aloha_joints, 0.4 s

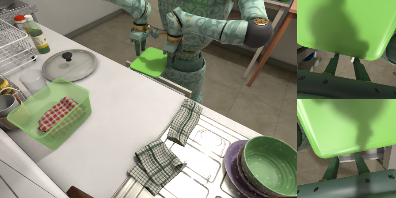R joints 102 30 -101 121 -128 97 -34, 419 -92 290, 0 -1 -100, 99 11 0, 40. L joints 97 29 -96 122 111 -103 42, 408 84 288, 0 1 -100, -99 -11 -1, 39. Torso joints 195. Base. Camera 1052 389 810, -55 -37 -75, -58 82 2
[1.701, 0.514, -1.684, 2.135, 1.933, -1.804, 0.737, 0.35, 1.786, 0.530, -1.762, 2.112, -2.238, 1.696, -0.596, 0.37, 0.195, 0.000, 0.000, 0.000]

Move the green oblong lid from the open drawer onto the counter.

[1.844, 0.541, -1.613, 2.049, 2.141, -1.854, 0.637, 0.35, 1.894, 0.488, -1.665, 1.989, -2.107, 1.794, -0.750, 0.37, 0.195, 0.000, 0.000, 0.001]
